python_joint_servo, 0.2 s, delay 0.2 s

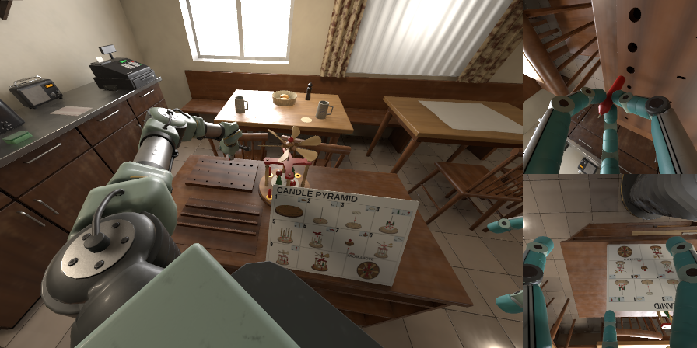R joints 105 45 -75 116 -120 137 114, 402 -204 391, 0 0 -100, 0 100 0, 142, tips 0 -82 147, 71 41 147, -71 41 147. L joints 88 61 -121 65 -131 58 -110, 554 668 103, 27 49 -83, -39 -73 -56, 10, tips 0 12 146, 13 -7 146, -11 -5 146. Torso joints 449. Base. Head 40 44. Camera 90 54 668, 55 46 -69, 64 -77 0
right.servo_j([1.835, 0.782, -1.309, 2.030, -2.098, 2.397, 1.995])
right.gripper.move(0.142)
right.move_thumb(0.000, -0.082, 0.147)
right.move_index(0.071, 0.041, 0.147)
right.move_middle(-0.071, 0.041, 0.147)
left.servo_j([1.544, 1.059, -2.119, 1.127, -2.289, 1.018, -1.920])
left.gripper.move(0.010)
left.move_thumb(0.000, 0.012, 0.146)
left.move_index(0.013, -0.007, 0.146)
left.move_middle(-0.011, -0.005, 0.146)
torso.move(0.449)
base.move(0.000, 0.000, 0.000)
head.move(0.696, 0.762)

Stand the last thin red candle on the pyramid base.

left.servo_j([1.829, 1.222, -2.166, 1.366, -2.398, 1.256, -2.070])
left.gripper.move(0.000)
left.move_thumb(0.000, 0.005, 0.143)
left.move_index(0.002, -0.002, 0.140)
left.move_middle(0.000, -0.001, 0.140)
